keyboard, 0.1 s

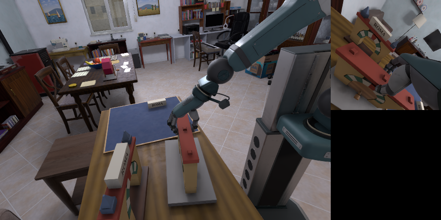R 35 377 456, -1 100 4, -100 0 -3, 43, tips 15 16 124, 22 74 126, 5 74 124. Base. Camera 589, -5 53 85, 100 9 0

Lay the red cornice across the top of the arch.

> f3 x15
